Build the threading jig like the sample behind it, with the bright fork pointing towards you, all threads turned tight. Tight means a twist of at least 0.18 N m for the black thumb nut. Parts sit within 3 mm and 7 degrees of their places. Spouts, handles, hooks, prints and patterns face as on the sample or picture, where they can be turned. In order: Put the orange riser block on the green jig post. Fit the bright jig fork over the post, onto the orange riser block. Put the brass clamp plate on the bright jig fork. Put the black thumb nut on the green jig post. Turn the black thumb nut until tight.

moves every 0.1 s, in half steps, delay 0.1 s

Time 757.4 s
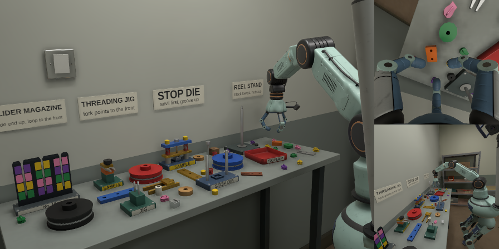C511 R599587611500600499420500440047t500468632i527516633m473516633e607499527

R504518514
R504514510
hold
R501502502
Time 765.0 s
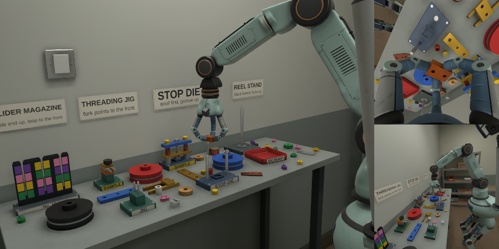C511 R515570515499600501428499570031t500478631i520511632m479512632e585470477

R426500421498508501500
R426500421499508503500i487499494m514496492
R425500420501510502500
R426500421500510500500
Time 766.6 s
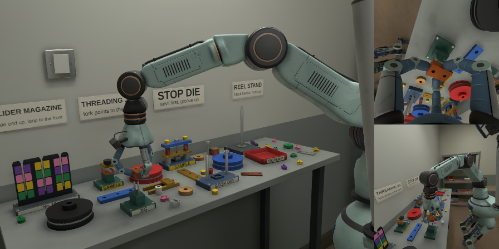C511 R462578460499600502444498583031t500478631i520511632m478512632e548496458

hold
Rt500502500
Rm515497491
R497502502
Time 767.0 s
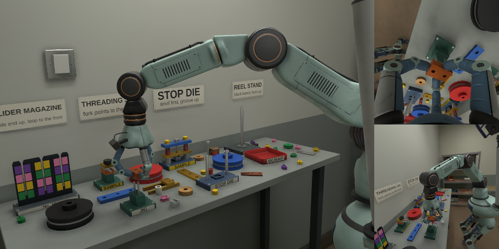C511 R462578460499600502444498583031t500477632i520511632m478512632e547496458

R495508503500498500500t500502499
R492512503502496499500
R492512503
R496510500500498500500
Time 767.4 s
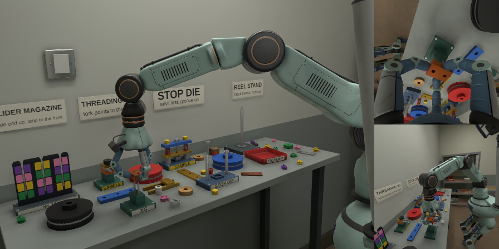C511 R461580460499600503443497582031t500478632i521511632m479512632e546498458

R498508501
R500508500
R500508500
R500510500
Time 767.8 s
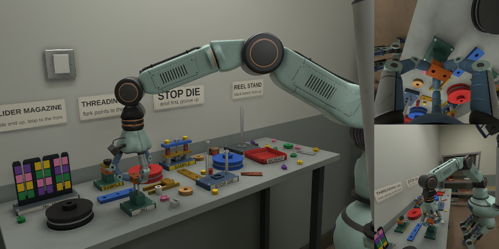C511 R460582460499600502442498582031t500478632i521511632m479512632e545499458

R500514500
R500516500
R500516500
R500518500
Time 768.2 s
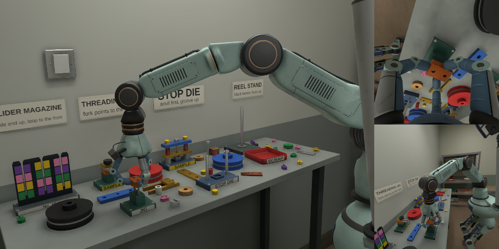C511 R460585460499600502442498582031t500478632i521511632m479512632e545500458

R500520500
R500520500
R500518500
R500514500
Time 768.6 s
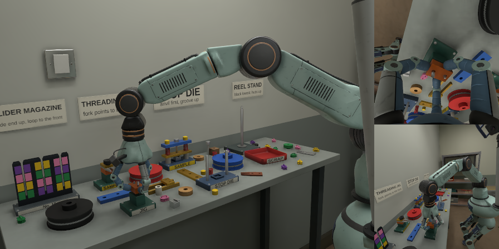C511 R460589460499600502442498582031t500478632i521511632m479512632e544501458

R500508500
hold
hold
R500502500t500501499i493499497m508498496
Rt500499500i499500500m501500500
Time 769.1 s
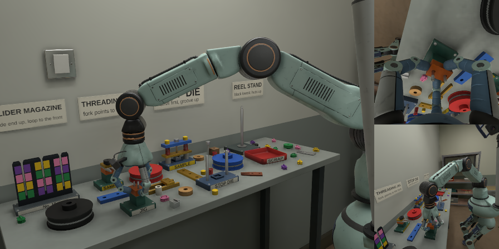C511 R460591460499600502442498582031t500478632i521511632m479512632e544502458

Rt500498500i502501500m498501500
Rt500496500i504502500m496502500
hold
Rt500497500m498501500
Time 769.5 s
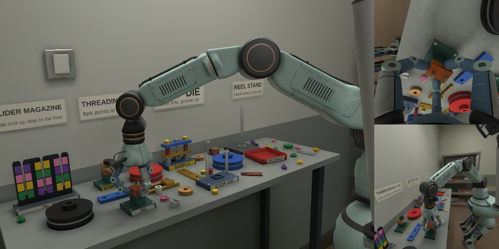C511 R460591460499600502442498582037t500474632i523513632m476513632e544502458

Ri501501500
Rt500498501
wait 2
R500490500
R500476500
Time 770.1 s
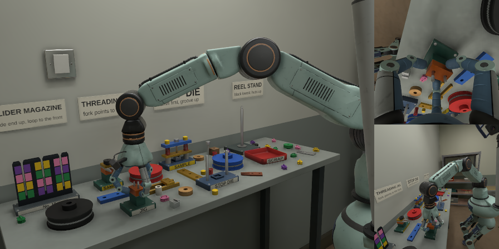C511 R460591460499600502442498582041t500471633i525514632m475514632e544502458

R500458500
R505442504500502500500
R521438515500506500500
R540440529500512500500t500498500i502501500m498501500
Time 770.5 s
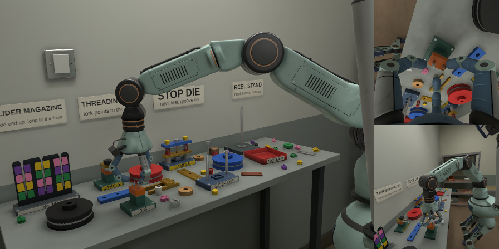C511 R461581461499600502443497582041t500471633i525514632m475514632e546499458

R562454541500520500500
R577466553499526498500m499501500
R584476558499528498500
R588484560501530497500
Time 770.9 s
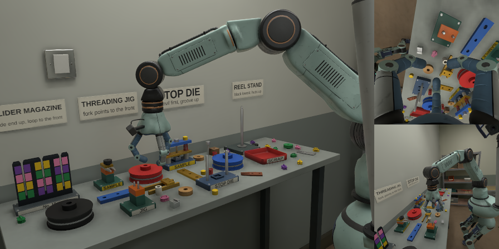C511 R475571471499600502457498590045t500470633i526515632m474515633e557486463

R588490560501530497500
R587496563499528498500
R587498563500528500500
R586500561502530499500
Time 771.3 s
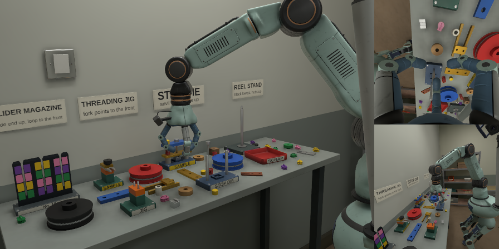C511 R495570484500600502478498598045t500469633i526515632m474515633e572474468

R588500560501530497500
R588500560499528498500
R589500562499528498500
R589500562501530497500
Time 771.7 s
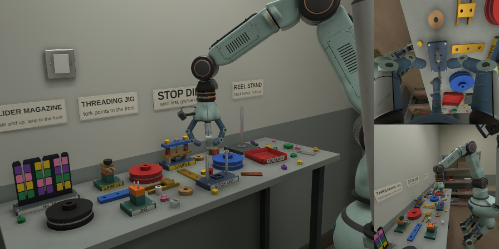C511 R515570497500600501501499600045t500469633i526515632m474515633e586468470

R586500561502530499500
R586500561500528500500
R586500561500528500500
R588500560501528497500
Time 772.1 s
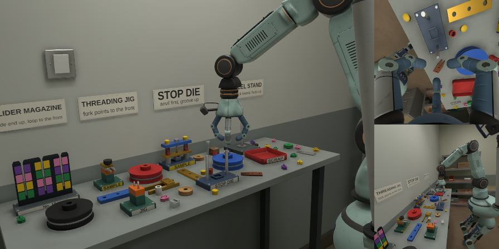C511 R534570511500600501523499597045t500469633i526515632m474515633e597464471

R589500562501530497500
R587500563502530499500
R586500561502528499500
R586500561499528498500
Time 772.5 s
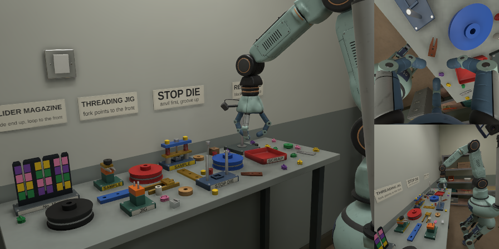C511 R554570524500600501544499590045t500469633i526515632m474515633e604462470

R586500561499528498500
R587500563502530499500
R586500561502528499500
R587500563501528497500
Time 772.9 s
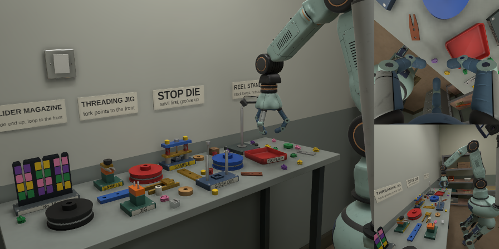C511 R574570538500600500563500578045t500469633i526515632m474515633e607461471

R586500564501528497500
R586502564502528499500
R586504561502528499500
R586508561501528497500
